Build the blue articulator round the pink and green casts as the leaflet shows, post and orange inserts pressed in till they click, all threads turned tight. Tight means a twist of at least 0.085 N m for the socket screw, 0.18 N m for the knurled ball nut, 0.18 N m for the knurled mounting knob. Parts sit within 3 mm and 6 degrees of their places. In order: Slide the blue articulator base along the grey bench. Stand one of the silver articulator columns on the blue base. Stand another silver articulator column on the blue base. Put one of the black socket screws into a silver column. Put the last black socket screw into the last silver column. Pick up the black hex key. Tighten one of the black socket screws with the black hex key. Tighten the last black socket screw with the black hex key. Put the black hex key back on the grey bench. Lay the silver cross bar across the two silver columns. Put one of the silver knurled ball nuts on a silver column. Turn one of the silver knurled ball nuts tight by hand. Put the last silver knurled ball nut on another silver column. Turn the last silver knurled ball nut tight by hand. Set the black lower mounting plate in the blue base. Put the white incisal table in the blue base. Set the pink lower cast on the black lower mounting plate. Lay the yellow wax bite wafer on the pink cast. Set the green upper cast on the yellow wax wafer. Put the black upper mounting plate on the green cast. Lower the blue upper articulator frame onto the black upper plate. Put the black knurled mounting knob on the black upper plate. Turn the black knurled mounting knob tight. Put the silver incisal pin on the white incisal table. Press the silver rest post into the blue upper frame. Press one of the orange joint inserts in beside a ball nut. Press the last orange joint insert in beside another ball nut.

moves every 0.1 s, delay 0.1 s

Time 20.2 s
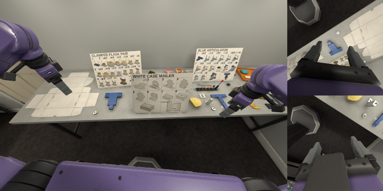C551 R606606313500600500575500566094e635569236 L406582326500600501422499563078e369558257 E504552

hold
hold
hold
B499500495
B497500486
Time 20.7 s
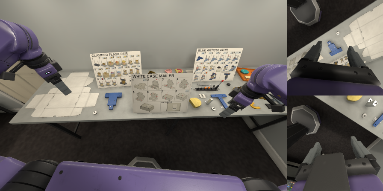C551 R606606313500600500575500566094e635569236 L406582326499600500422499563078e370558257 E504552

B495500474
L501499499 B493500463
R502500498 L502499499500501500500 B491500453
L502499500 B488501444
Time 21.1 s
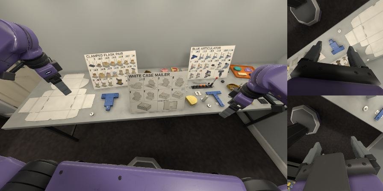C551 R606606313500600500575500566094e635569233 L406582326500600500422500563078e370558259 E504552

B487501436
B485501429
B484501424
R500500499 B483501419
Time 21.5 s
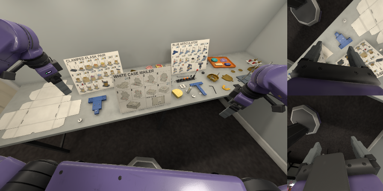C551 R606607313500600500575500566094e635569231 L407582326500600500423500563078e371557260 E504552

B483501415
L501499500 B483501413
B482502412
R500499499 B482502413
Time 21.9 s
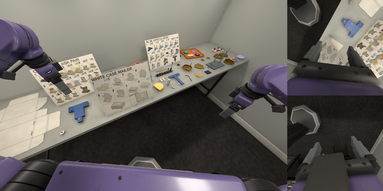C551 R606607313500600500575500566094e635570230 L407582326500600500423500564078e371557261 E504552

R500499499 B482501415
R500499499 L499500499 B484501420
B485501425
B486501430
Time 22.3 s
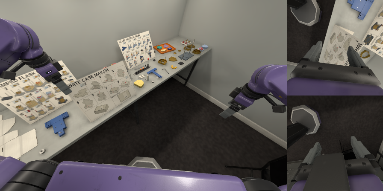C551 R606606313499600500575500566094e635570232 L407582327500600500423500564078e370557261 E504552

B487501438
B489501446
R499500500 L499500499 B491501456
B493501467
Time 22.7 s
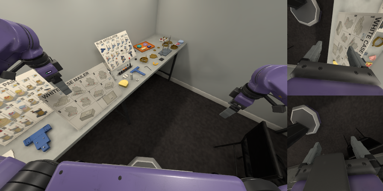C551 R606606313499600500575500566094e634570234 L407582327499600500423500564078e370557259 E504552

R498500502 B495500477
L498501500 B497500488
B502500496
R499500501 B512500500
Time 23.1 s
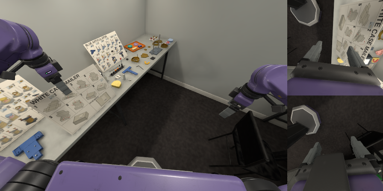C551 R606606313500600500575500566094e634569236 L406582326499600500423500564078e369557258 E504552

B524500501
L500501504 B536500500
B546500500
B556500499
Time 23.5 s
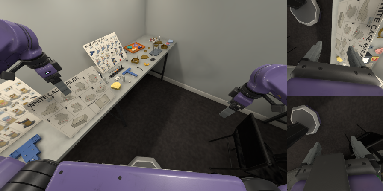C551 R606606313500600500575500566094e635569240 L406582326500600501423499564078e370558261 E504552

B563500499
B568500499
B570500500
B572500500
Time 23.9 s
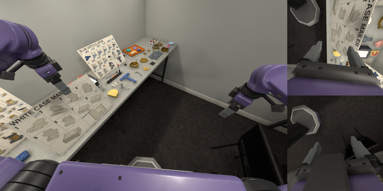C551 R606606313500600500575500566094e635569236 L406582326500600500423500564078e369558258 E504552

B570500500
B566500500
B560500500
B553500500
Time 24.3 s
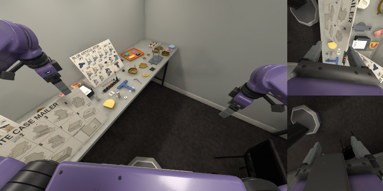C551 R606607313500600500575501566094e634569235 L406582326500600500423500564078e369557256 E504552

B543500500
B531500501
B519500500
B508500502
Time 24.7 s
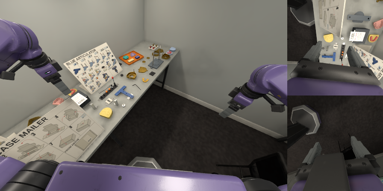C551 R606607313500600499575501566094e634569235 L406582326500600500423500564078e369557257 E504552

B501500508
B499500519
L499500498 B499500532
R499500502 L498501500500499500500 B500500545
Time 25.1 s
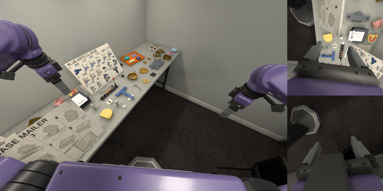C551 R605606313499600500575500566094e634569239 L406582326499600500423499564078e369558256 E504552

R498500503 B500500555
B500500564
B500500572
L499499498 B500500578
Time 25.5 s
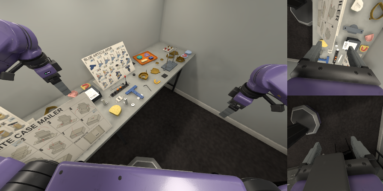C551 R605607313500600500575500566094e634569240 L406582326499600500422500563078e368558253 E504552

R499500500 B500500582
B500500584
B500500586
B500500584
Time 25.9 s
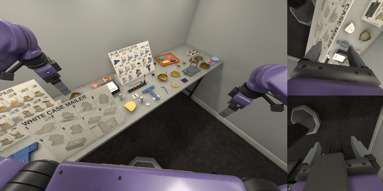C551 R605607313500600500575500566094e634568240 L406582326500600500422500563078e368558253 E504552

B500500580
B500500575
B500500568
R501500500 B500500559
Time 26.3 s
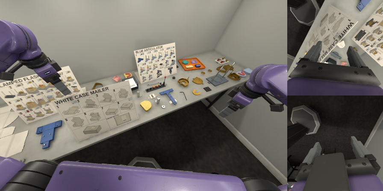C551 R605606313500600500575500566094e634568240 L406582326500600500422500563078e369558254 E504552

L501500500 B500500549
R501500499 B500500538
B500500526
R501500499 L501500501 B500500513
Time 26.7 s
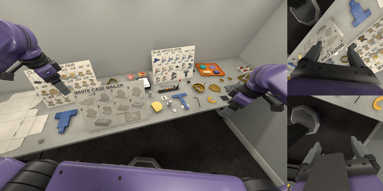C551 R605606313500600500575500566094e635569237 L406582326500600500422500563078e369558256 E504552

R502500499 L502499501
hold
hold
hold
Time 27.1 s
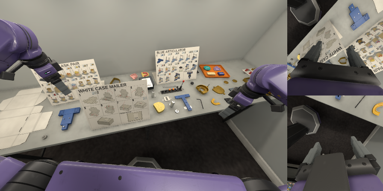C551 R606607313500600500575500566094e634569236 L406582326499600500422499563078e369557257 E504552

hold
L508503494500501500500
L519506487501502500460
L536512481501503499460
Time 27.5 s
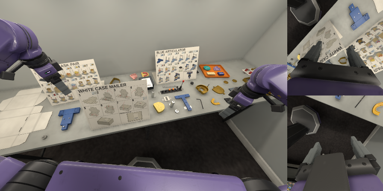C551 R606606313500600500575500566094e635569236 L407582325499600500423499563078e369558257 E504552

L549517479502504498460e500504502
L559521481502505498481e503497509
L564524484502507497500e506490514
L566525489502508497500
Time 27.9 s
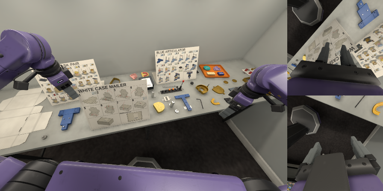C551 R606606313500600500575500566094e635569236 L423588319501600502426499567028e370557259 E504552

L567526493502508496500
L568526496503509496500
L568526498503509496500
L569526501503510495500
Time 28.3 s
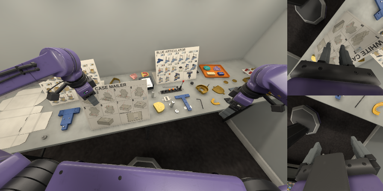C551 R606606313500600500575500566094e635569236 L443595317503600504431499572028e374551265 E504552

L569526503503510495500e534479544
L569527505504510494500e538485546
L568527507504511494500e542492547
L568526509503511494500e546495546
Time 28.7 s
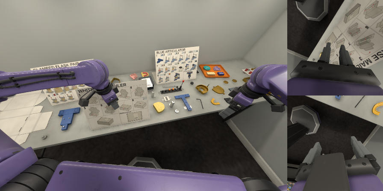C551 R606607313500600500575500566094e634569236 L468606317508599507441499580028e389541284 E504552

L568526511503511494500e550499544
L568526513503510494500e552504542
L568527515503510494500e553508538
L567526517503511494500e554514535
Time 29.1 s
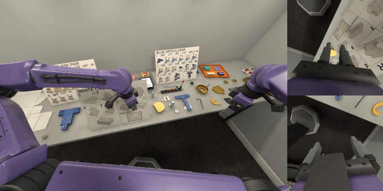C551 R606607313500600500575500566094e634569236 L491615321514599508451500587028e406541298 E504552

L566526518503511494500e554519531
L566526520503510494500e555524528
L565526522503509495500e554527524
L564526525502509495500
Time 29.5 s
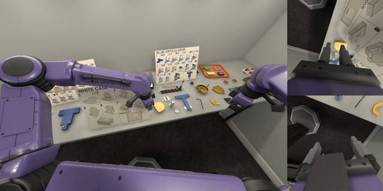C551 R606606313500600500575500566094e634569236 L510622327520598508461500592028e420545306 E504552

L564525527502509495500
L562525531502508495500
L560525534502507495500e555538506
L556523537502506496500e554541501
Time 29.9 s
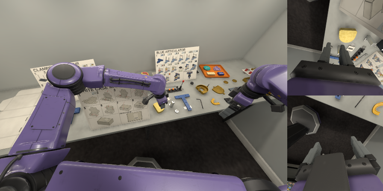C551 R606607313500600500575500566094e634569236 L534632337526596507471500596028e443558313 E504552

L550521538502506496500
L538517535
L525512529501503497500
L513506518501501498500
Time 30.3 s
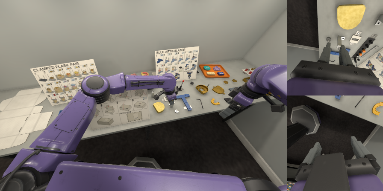C551 R606607313500600500575500566094e634569236 L549639349529595506477501597028e459570311 E504552

hold
L501500503
hold
hold
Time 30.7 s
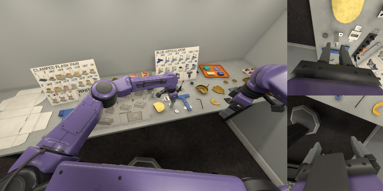C551 R606607313500600500575500566094e635569236 L552640352531595507478500598028e462572310 E504552

L501507502
L502514504501501500500
L505523504
L507527503
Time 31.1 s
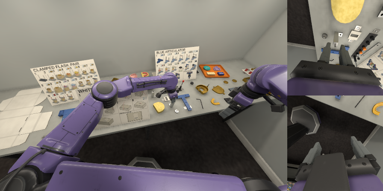C551 R606607313500600500575500566094e634569236 L552643353531595507478500598028e463574310 E504552

L508527502500500500500
L508524502
L507518502
L504515501
